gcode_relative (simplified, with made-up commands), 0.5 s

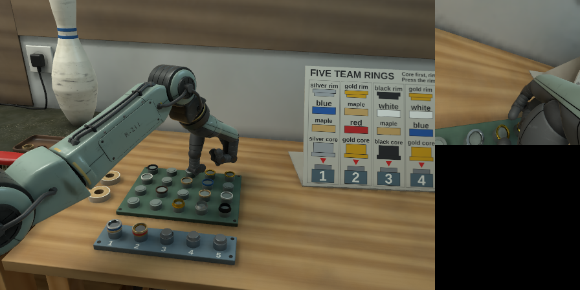R 560 -431 34, 0 0 -100, 64 -77 0, 19, tips 22 29 129, 23 83 131, 8 52 89, -13 48 79. Camera -110 -392 414, 90 -7 -42, -6 -100 4

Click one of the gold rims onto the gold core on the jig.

G91 G1 X0.1 Y-1.5 Z-8.1 A0.0 B0.0 C0.0 S19.5
